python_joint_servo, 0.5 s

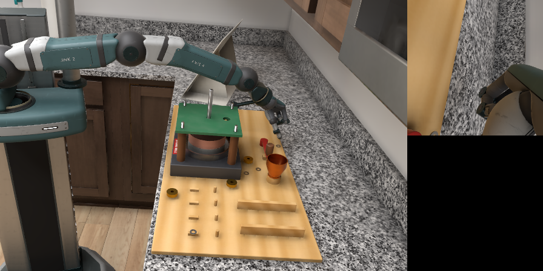R joints -83 74 36 21 -52, 184 826 967, 51 28 -81, -52 85 -3, 8, tips 15 16 124, 20 37 68, 5 40 64. Torso joints 700. Base. Camera 1145 179 1556, -82 31 -49, 31 95 8
arm.servo_j([-1.443, 1.299, 0.629, 0.371, -0.907])
arm.gripper.move(0.008)
arm.move_thumb(0.015, 0.016, 0.124)
arm.move_index(0.020, 0.037, 0.068)
arm.move_middle(0.005, 0.040, 0.064)
torso.move(0.700)
base.move(0.000, 0.000, 0.000)

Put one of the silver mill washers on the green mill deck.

arm.servo_j([-1.443, 1.317, 0.627, 0.354, -0.907])
arm.gripper.move(0.010)
arm.move_index(0.020, 0.040, 0.065)
base.move(0.000, 0.000, 0.001)
